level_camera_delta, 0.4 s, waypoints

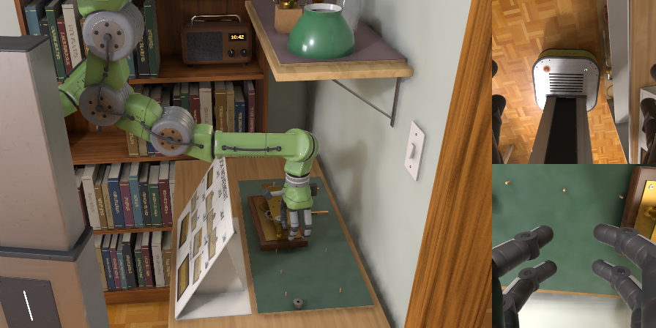R 128 839 1119, 0 100 1, -23 -1 97, 34, tips 18 -25 146, 18 25 147, -18 25 146, -18 -25 147. L -399 725 1520, 0 100 0, 99 0 -11, 126, tips 18 74 147, 18 -74 147, -18 -74 147, -18 74 147. Base. Camera 983, 0 50 87, 100 0 0

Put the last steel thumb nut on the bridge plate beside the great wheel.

R500504456500410500499t500501500i500499500m500500500r500500500 L500500500500500500500 B500500500
